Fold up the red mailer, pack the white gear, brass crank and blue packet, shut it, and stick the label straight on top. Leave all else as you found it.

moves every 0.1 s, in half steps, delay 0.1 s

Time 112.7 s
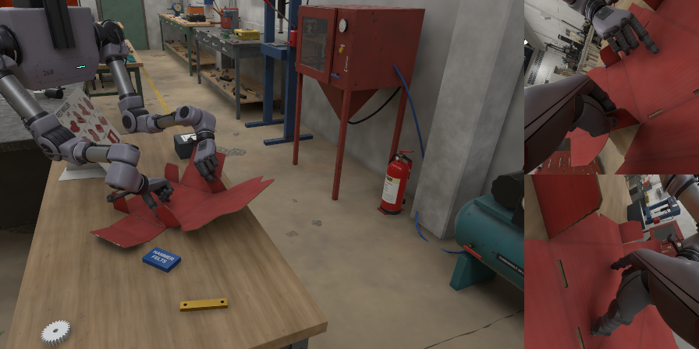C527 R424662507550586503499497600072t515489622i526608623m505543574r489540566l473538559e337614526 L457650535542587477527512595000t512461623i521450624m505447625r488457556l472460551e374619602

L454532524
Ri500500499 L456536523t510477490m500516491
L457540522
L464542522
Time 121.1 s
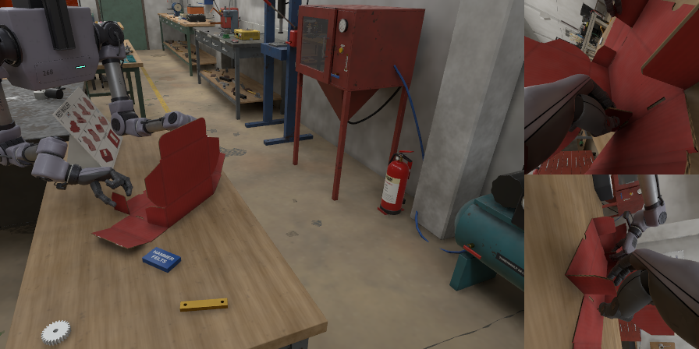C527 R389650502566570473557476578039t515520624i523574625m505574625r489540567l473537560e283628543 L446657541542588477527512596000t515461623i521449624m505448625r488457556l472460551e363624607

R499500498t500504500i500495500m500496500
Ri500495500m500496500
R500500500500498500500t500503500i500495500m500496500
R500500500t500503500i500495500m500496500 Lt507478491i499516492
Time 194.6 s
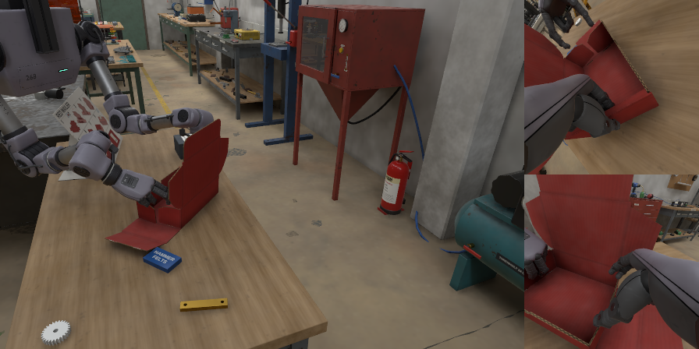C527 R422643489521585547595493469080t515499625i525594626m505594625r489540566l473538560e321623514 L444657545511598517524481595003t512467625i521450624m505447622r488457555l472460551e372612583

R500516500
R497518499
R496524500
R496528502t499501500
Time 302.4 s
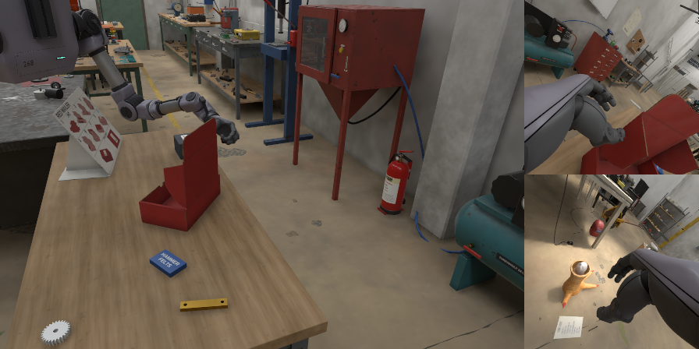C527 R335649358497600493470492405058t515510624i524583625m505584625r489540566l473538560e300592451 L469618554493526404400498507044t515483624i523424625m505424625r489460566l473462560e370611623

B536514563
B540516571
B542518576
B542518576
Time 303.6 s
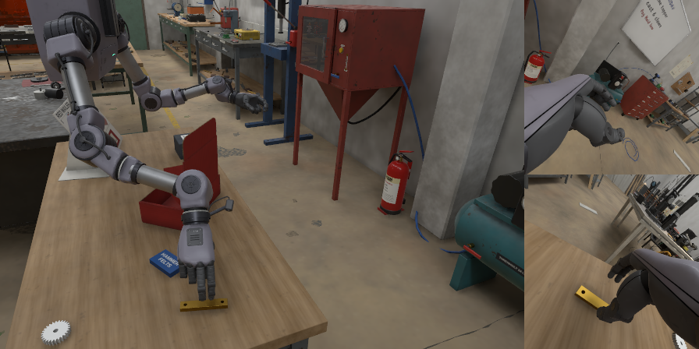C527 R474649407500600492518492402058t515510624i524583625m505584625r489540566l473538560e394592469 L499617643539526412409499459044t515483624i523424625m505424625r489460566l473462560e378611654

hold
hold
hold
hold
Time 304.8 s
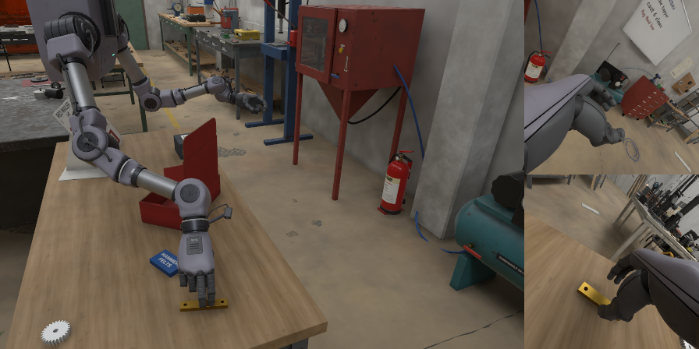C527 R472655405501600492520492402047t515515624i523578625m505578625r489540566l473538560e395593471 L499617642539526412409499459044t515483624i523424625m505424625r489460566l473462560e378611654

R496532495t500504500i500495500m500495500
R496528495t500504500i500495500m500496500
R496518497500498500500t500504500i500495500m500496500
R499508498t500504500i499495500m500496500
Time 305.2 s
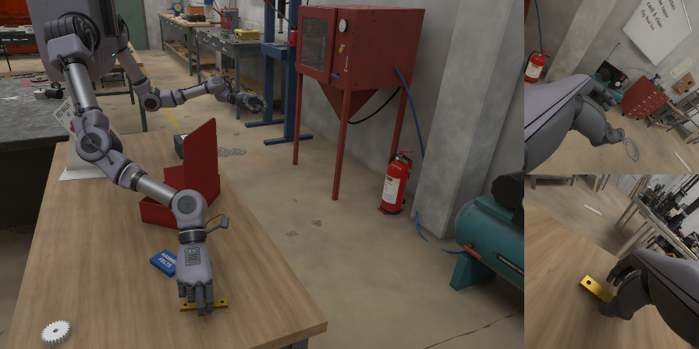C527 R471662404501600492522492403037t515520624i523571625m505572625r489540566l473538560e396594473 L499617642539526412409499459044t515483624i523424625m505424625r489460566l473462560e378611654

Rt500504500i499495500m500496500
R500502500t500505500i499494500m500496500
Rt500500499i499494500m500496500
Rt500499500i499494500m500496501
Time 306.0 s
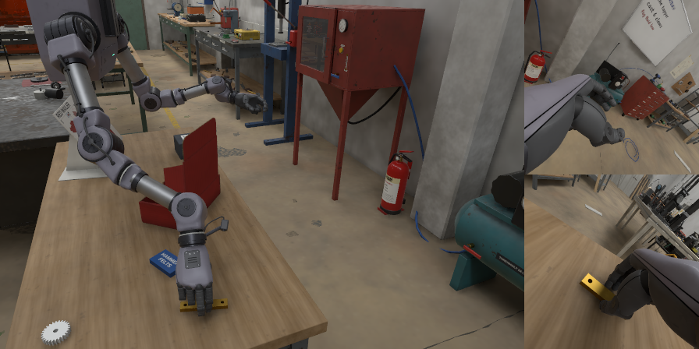C527 R471662403502600492522492403023t515522624i521558626m505561625r489540566l473538560e396594473 L499617641539526412409499459044t515483624i523424625m505424625r489460566l473462560e378611654

Ri500499499m500495500
Rm500494500
Rm500495500
R498500501t500503500m500499500
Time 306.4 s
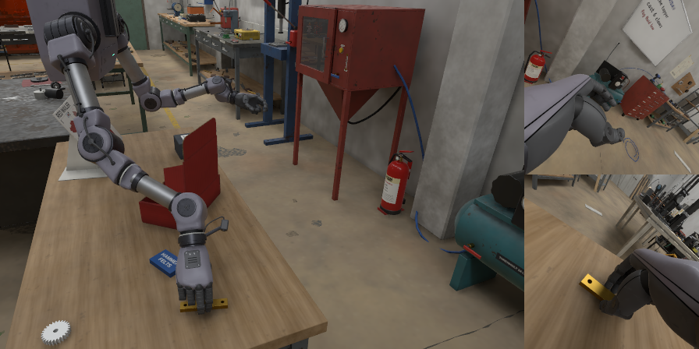C527 R471662403502600492522492403020t515521624i521557626m505555626r489540566l473538560e396594473 L499617641539526412409499459044t515483624i523424625m505424625r489460566l473462560e378611654

R498484501t501516497i499493498m500495497r500500499l500500499
R498464501t502529492i499487495m500489493r500500497l500500497
R500448500t503536487i499483492m500484490
R502450499i499487495m500488494r500500497l500500498
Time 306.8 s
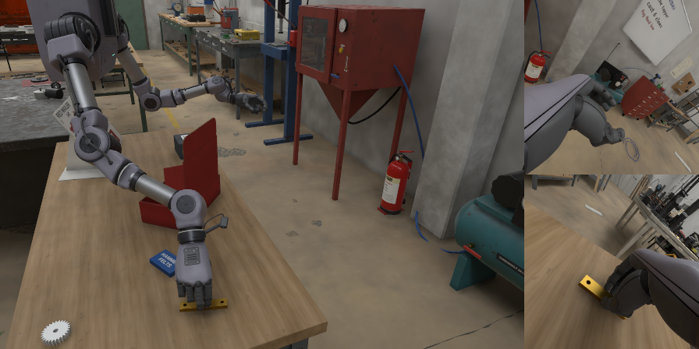C527 R470657404502600492522492403000t516540621i521549623m505547621r489540564l473538558e392593470 L499617642539526412409499459044t515483624i523424625m505424625r489460566l473462560e378611654

R501470502i499487495r500500497l500500498
R501490502t499491504i500503502m500506505r500500503l500500503
Rt499494504i500501501
Rt499498503i500501501r500500504
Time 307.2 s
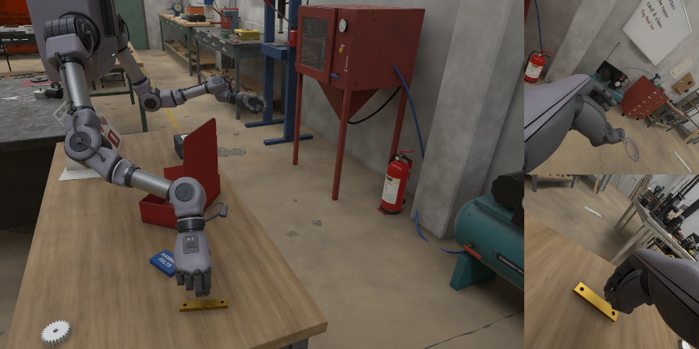C527 R470652404501600492522492403000t515538622i521551624m505547623r489540563l473538558e391592468 L499617642539526412409499459044t515483624i523424625m505424625r489460566l473462560e378611654

Rt500503501m500502501
Rt500505500
R500500500t500498500i501507500m500507500
R500498500t500494500i501510500m500511500
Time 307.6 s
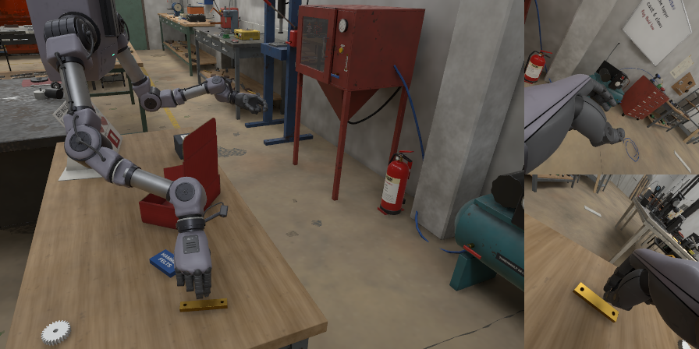C527 R471652404501600492522492403000t515539624i521552625m505551625r489540566l473538560e391592468 L499617642539526412409499459044t515483624i523424625m505424625r489460566l473462560e378611654

R500496500t500490500i501512500m500512500
R500496500t500489500i501512500m500512500
R500496500t500489500i501511500m500511500
R499494498t500489500i501511500m500511500
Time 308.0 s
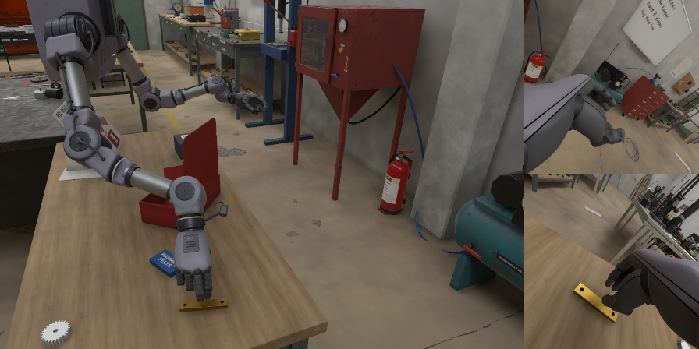C527 R471651404502600492522492403023t515528624i522566625m505566625r489540566l473538560e391592467 L499617642539526412409499459044t515483624i523424625m505424625r489460566l473462560e378611654

R497494499t500489500i501511500m500511500
R497494499t500488500i501511500m500511500
R500496500t500490500i501509500m500509500
R502494499
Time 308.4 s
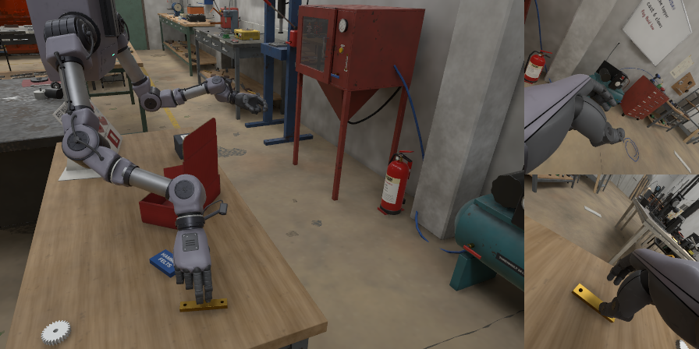C527 R470650404501600492522492403051t515514624i523580625m505580625r489540566l473538560e390591466 L499617642539526412409499459044t515483624i523424625m505424625r489460566l473462560e378611654

R500494500
R499494498
R499496498
R500494500
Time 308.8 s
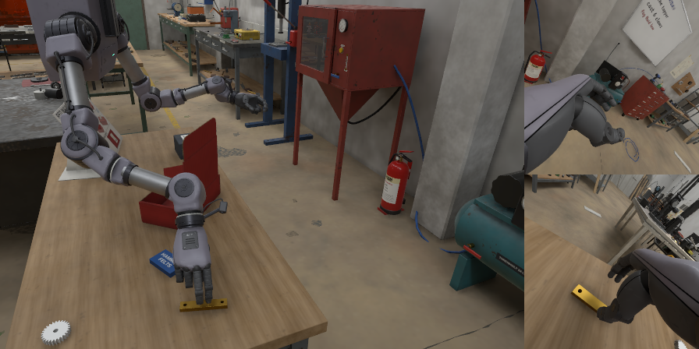C527 R470649404501600492522492403058t515510624i524584625m505584625r489540566l473538560e390591466 L499617642539526412409499459044t515483624i523424625m505424625r489460566l473462560e378611654

hold
R500496500
R500498500
hold
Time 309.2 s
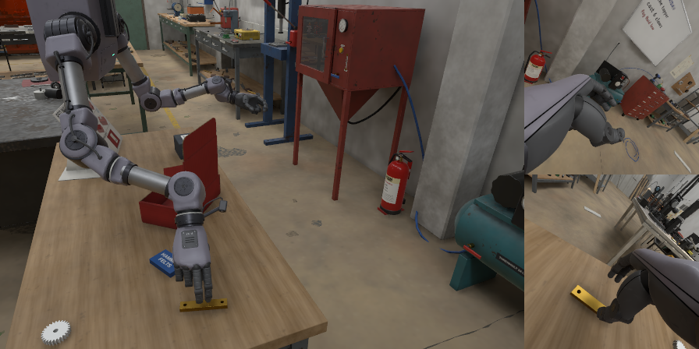C527 R470648404501600492522492403059t515510624i524584625m505584625r489540566l473538560e389591465 L499617642539526412409499459044t515483624i523424625m505424625r489460566l473462560e378611654

hold
R500514500t500503500i500498500m500499500
R500526500500498500500t500507500i499495500m500495500
R500534500500496500500
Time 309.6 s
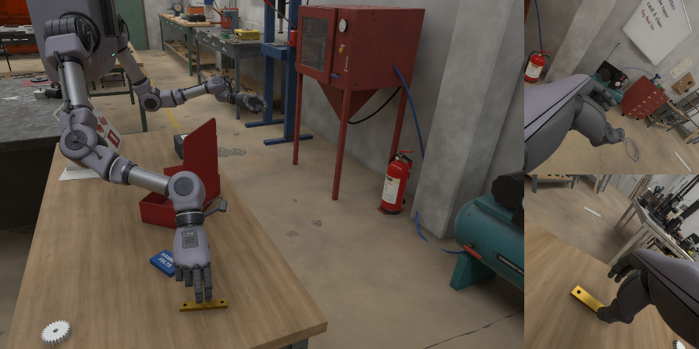C527 R470650403501600492522492403056t515511624i524583625m505583625r489540566l473538560e390591467 L499617641539526412409499459044t515483624i523424625m505424625r489460566l473462560e378611654

R501534497t500505500i500495500m500495500
R502534499500498500500t500504500i500495500m500495500
R502532499500496500500i500495500m500495500
R500534500t500503500i500495500m500496500
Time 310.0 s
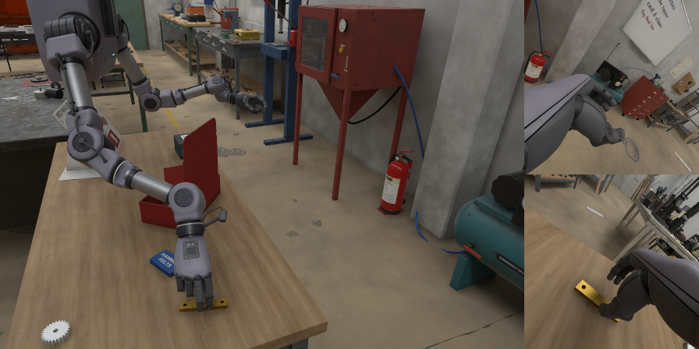C527 R471657403501600492525492403043t515518624i523576625m505576625r489540566l473538560e393593470 L499617642539526412409499459044t515483624i523424625m505424625r489460566l473462560e378611654

R500532500499498498500t500503500i500496500m500496500
R500520500t500504500i500496500m500496500
R499508498t501500500i500496500m500496500
R501502497t500499500i500496500m500496500
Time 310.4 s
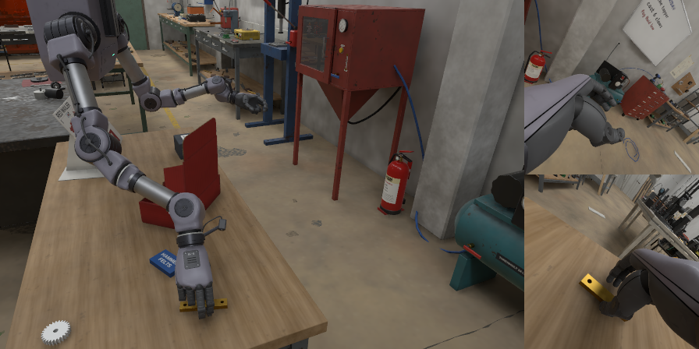C527 R471662403502600492526492404035t515520624i523570625m505571625r489540566l473538560e395594472 L499617642539526412409499459044t515483624i523424625m505424625r489460566l473462560e378611654

Ri500496500m500496500
Ri500496500m500496500
R499504503i500496500m500496500
Ri500496500m500496500
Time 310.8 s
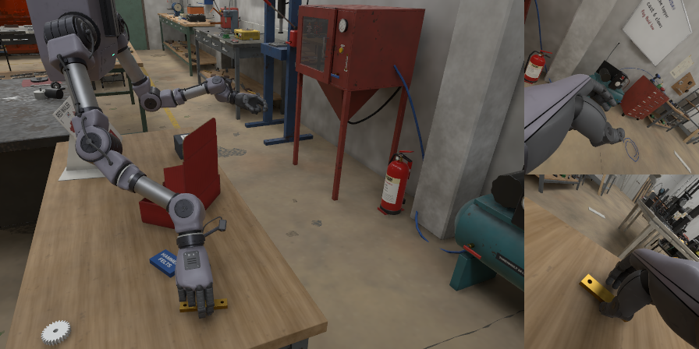C527 R471662403502600492526492404032t514519624i522565625m505566625r489540566l473538560e395594472 L499617642539526412409499459044t515483624i523424625m505424625r489460566l473462560e378611654

R498504501i500496500m500496500
Ri500495500m500496500
Ri500495500m500496500
Ri500495500m500496500
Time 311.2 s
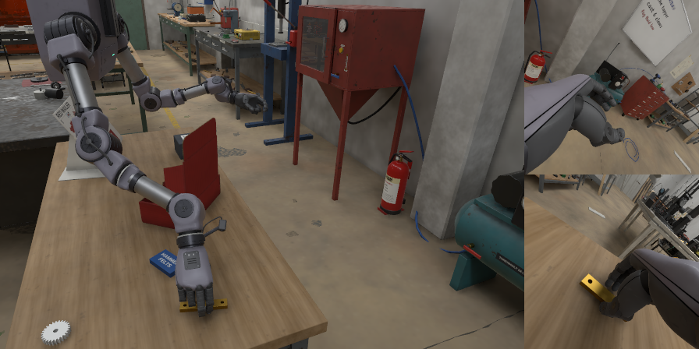C527 R471662403502600492526492404026t514519624i522560625m505561625r489540566l473538560e395594472 L499617642539526412409499459044t515483624i523424625m505424625r489460566l473462560e378611654

R498504501500500500500i500495500m500495500
Ri500495500m500495500
R498500501i500498500m500495500
R498484501i500500499m500495500
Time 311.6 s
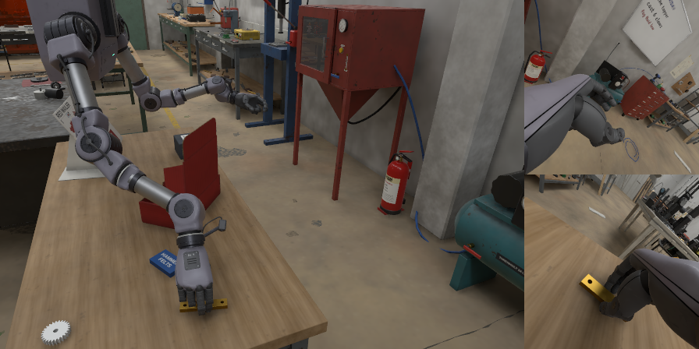C527 R471662403502600492526492404021t514519624i521555626m505555625r489540566l473538560e395594472 L499617641539526412409499459044t515483624i523424625m505424625r489460566l473462560e378611654

R500464500t501509499i500495498m500498499
R502450499t502523495i499489496m500493495r500501498l500500498
R499450498t503533490i499484494m500488493r500500497
R500470500t500498502i500504502m500502502r500500501l500500501
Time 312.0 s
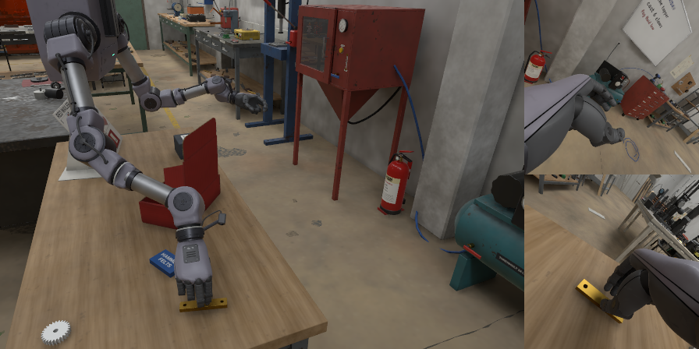C527 R471655403502600492526492404000t516534622i520547623m505548622r489540565l473538558e390592467 L499617642539526412409499459044t515483624i523424625m505424625r489460566l473462560e378611654

Rt499492504i500504503m500504505
R501500502t499496503m500505504r500500502l500500501
Rt500505501i500499500
R500498500t500508500
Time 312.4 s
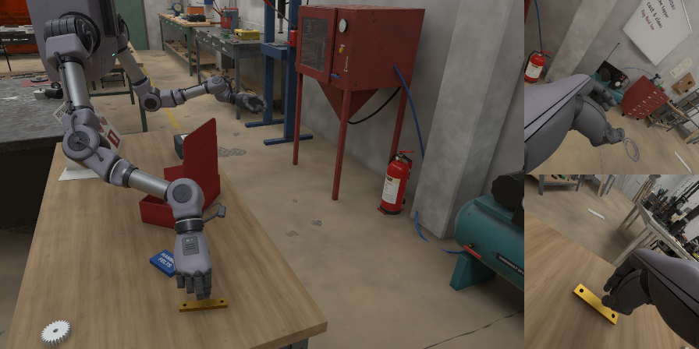C527 R471652403502600492526492404004t515532625i521551626m505550626r489540566l473538560e390592467 L499617642539526412409499459044t515483624i523424625m505424625r489460566l473462560e378611654

R500490500t500507500e500492500 L500492500e500492500
R500478500t500507500e500476500 L500476500e500476500
R500462500t501506498i500497499m500497498e500460500 L500460500e500460500
R500450500t502518492i499491496m500492495r500500498l500500498e498452496 L500450500e500454500
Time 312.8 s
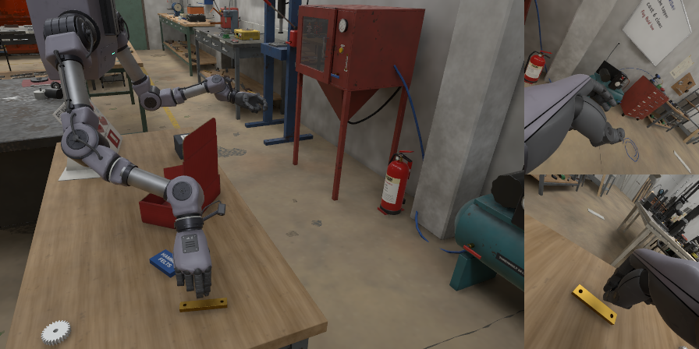C527 R471649403502600492526492404000t515540625i521551626m505551625r489540566l473538559e390587467 L499613642539526412409499459044t515483624i523424625m505424625r489460566l473462560e378606654

R500444500t502520491i499489495m500491495r500500497e497452495 L500446500e500454500
R499448498t501512496i499494497m500496498r500500497l500500497e498452496 L500448500e500456500
R500452500t501502500i500498500m500501501r500500497e499454498 L500452500e500456500
R500458500t501501500i500499500r500500497l500500498e500456500 L500456500e500456500
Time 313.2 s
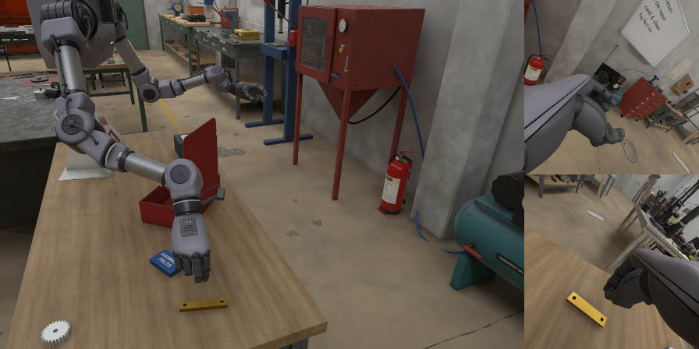C527 R471638403502600492526492404000t514542624i521551625m505548624r489540563l473538557e389577466 L499603642539526412409499459044t515483624i523424625m505424625r489460566l473462560e378597654

R500458500t500502499i500498499r500500497l500500498e501456502 L500458500e500456500
R500458500r500501498l500501498e503456501 L500458500e500456500
R501466502t500503499r500501500l500501499e504460505 L500466500e500458500
R500478500l500500501e505470506 L500478500e500466500
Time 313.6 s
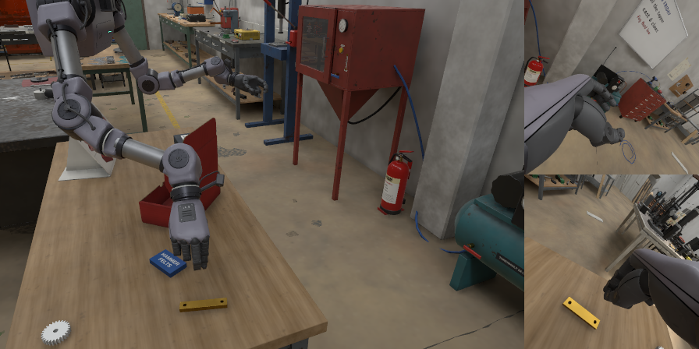C527 R471629403502600492526492404000t514539624i521549625m505549625r489541560l473538554e389568466 L499594642539526412409499459044t515483624i523424625m505424625r489460566l473462560e378588654

Rm500499500l500500501
Ri500501500
Rr500500501
hold
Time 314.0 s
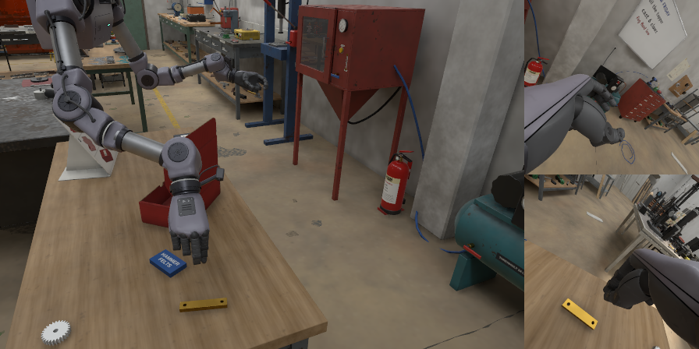C527 R471627403502600492526492404000t514539624i521549625m505548625r488541560l473538555e390567467 L499592642539526412409499459044t515483624i523424625m505424625r489460566l473462560e378586654

Rt501503499i500502500l500500501
Ri500502500r500500501
R501500502i500502500
R510490517497498499500
R525478539496496495500t500504498
R535466561492496493500i500502500
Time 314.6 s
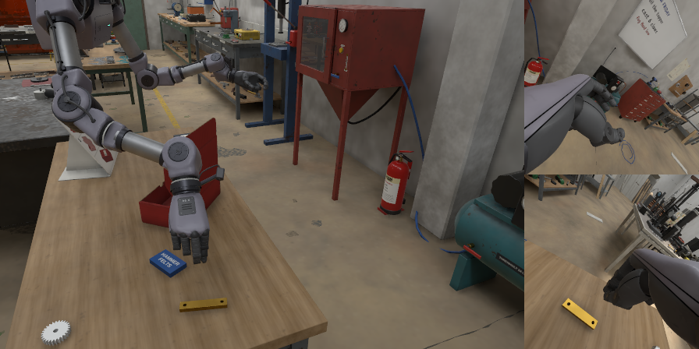C527 R472626405503600491527490404000t514539624i521549625m505548625r489541562l473538556e389567467 L499592642539526412409499459044t515483624i523424625m505424625r489460566l473462560e378586654

R540456576489496490500r500500499
R537446584487496486500l500500499
R534440586487496482500i500502500
R524434584488500479500i500502500
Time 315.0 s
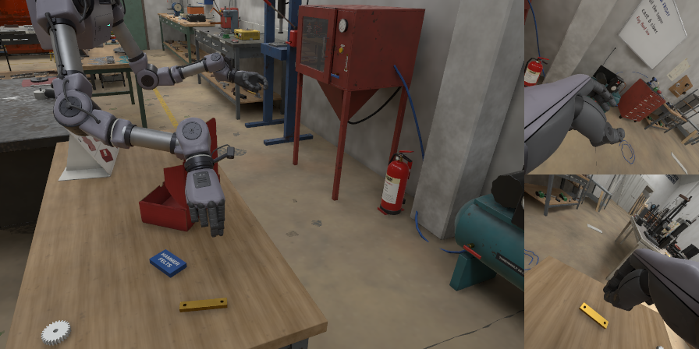C527 R480616421512598483528480406000t514539624i521549625m505548625r489541561l473538555e387572472 L499592642539526412409499459044t515483624i523424625m505424625r489460566l473462560e378586654

R518432585489502476500i500502500
R504430584490506474500i500502500
R491430584492510473500i500502500
R471436584493514470500i500502500
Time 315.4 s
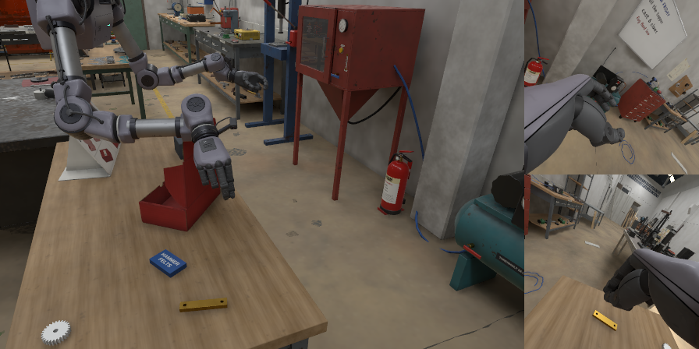C527 R484601438528592474521468408000t514539624i521549625m505548625r489541561l473538555e383577478 L499592642539526412409499459044t515483624i523424625m505424625r489460566l473462560e378586654

R453448579494520469500i500502500
R431466570498526472500i500502500
R416486562501532478500i500502500
R406508549500534487500i500502500
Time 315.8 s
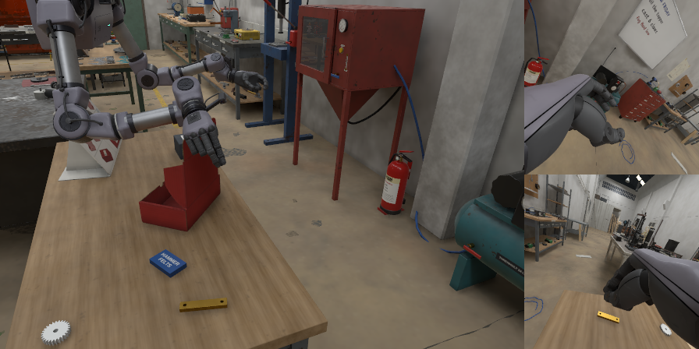C527 R473591453541584465500462407000t514539624i521549625m505548625r489541561l473538555e374584487 L499592642539526412409499459044t515483624i523424625m505424625r489460566l473462560e378586654

R401524542499536494500i500502500
R403534534499534498500i500502500
R402542531501532502500i500502500
R402550531502528508500i500502500
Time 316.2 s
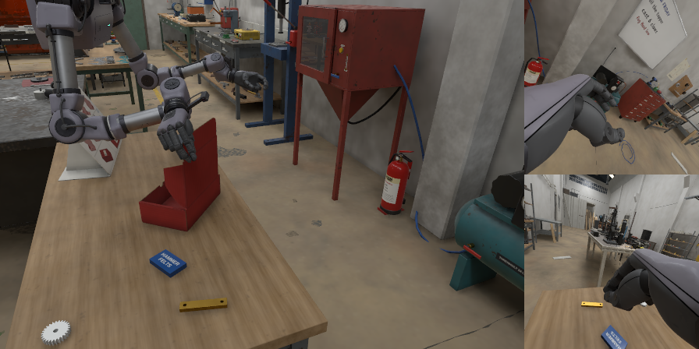C527 R453595462536582455475462411000t514539624i521549625m505548625r489541561l473538555e363589499 L499592642539526412409499459044t515483624i523424625m505424625r489460566l473462560e378586654

R405556534502524514500i500502500r500500499
R415562536506518522500i500502500
R422566537509514529500i500502500
R428572540514506535500i500502500
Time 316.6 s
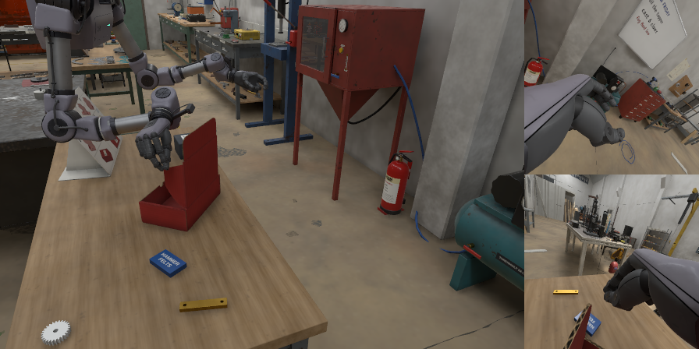C527 R434607469520586454466462414000t514539624i521549625m505548625r488541560l473538555e352591510 L499592642539526412409499459044t515483624i523424625m505424625r489460566l473462560e378586654

R438574542520498537500i500502500
R451578547523490540500i500502500
R464582555528484540500i500502500
R489576561532476531500i500502500
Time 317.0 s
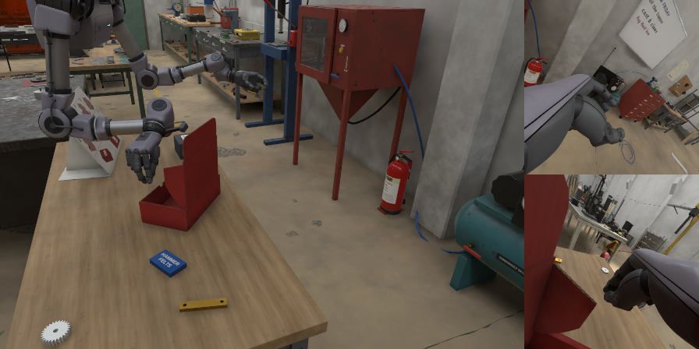C527 R421623479496594467479467408000t514539624i521549625m505548625r488541560l473538555e347591520 L498592642539526412409499459044t515483624i523424625m505424625r489460566l473462560e378586654

R513568565534468521500i500502500
R537554564530460508500i500502500
R555538560525458493500i500502500
R564524552519462484500i500502500
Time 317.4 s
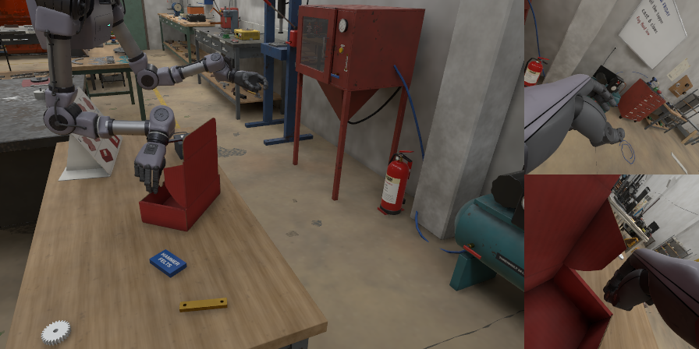C527 R425637493490598486505486401000t514539624i521549625m505548625r488541560l473538555e347591528 L499592642539526412409499459044t515483624i523424625m505424625r489460566l473462560e378586654

R563512539512470483500i500502500
R545504525505480487500i500502500
R520500510i500502500
R503500501501498497500i500502500
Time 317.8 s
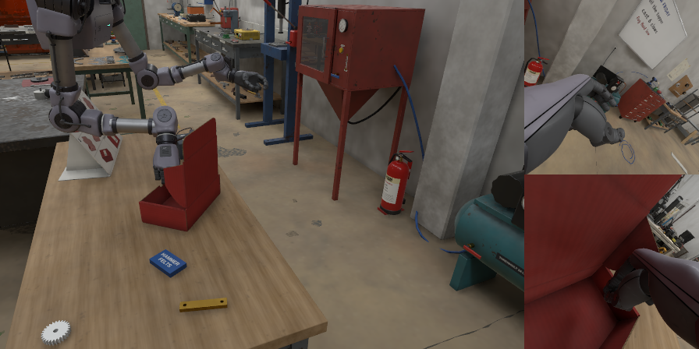C527 R436639500501600492522492403000t514539624i521549625m505548625r488541560l473538555e348591531 L499592642539526412409499459044t515483624i523424625m505424625r489460566l473462560e378586654

Ri500502500
hold
R504478498497500499500t500502499i500505501m500502500r500500501
R511452495494502501500t500497500i501508501m500507501r500499503l500499502
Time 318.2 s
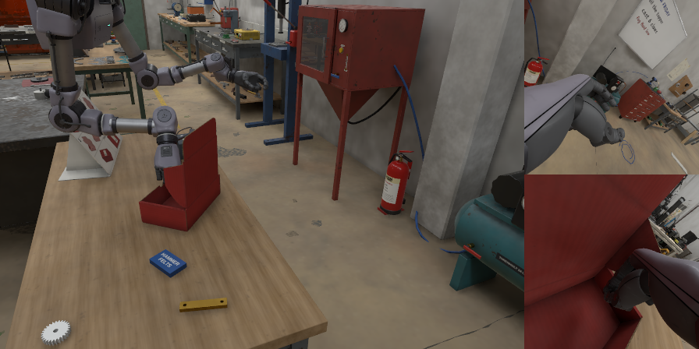C527 R436639500502600492523492403000t514539624i521549625m505548625r488541560l473538555e348591531 L499592642539526412409499459044t515483624i523424625m505424625r489460566l473462560e378586654

R515426489487504501500t500492500i501514501m500511500r500499505l500499504
R514412482481506502500t500492500i501514500m500510500r500499505
R509402472477508502500i501510499r500500503
R504402463471512500500t501498500i500504499l500500501
